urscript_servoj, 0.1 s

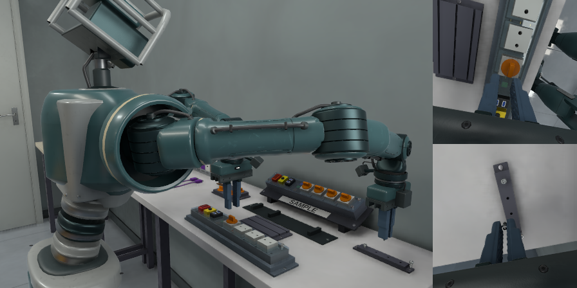R joints 99 49 -114 67 -78 76 -74, 554 -393 927, 0 0 -100, 100 0 0, 8. L joints 97 3 -99 101 -85 80 7, 343 -70 951, 1 0 -100, -100 0 -1, 18. Torso joints 400. Base. Camera -203 -780 1288, 56 81 -18, 82 -57 -1
servoj([1.7263, 0.8560, -1.9895, 1.1709, -1.3549, 1.3342, -1.2982]) # right
rq_move(237) # right
servoj([1.6945, 0.0545, -1.7353, 1.7699, -1.4864, 1.3935, 0.1297]) # left
rq_move(214) # left
set_torso([0.400])
set_base([0.000, 0.000, 0.0000])

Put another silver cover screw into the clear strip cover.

servoj([1.8304, 0.9525, -1.9871, 1.4049, -1.3851, 1.3991, -1.1613]) # right
rq_move(255) # right
servoj([1.7072, 0.1624, -1.7288, 1.7661, -1.4706, 1.4129, 0.0162]) # left
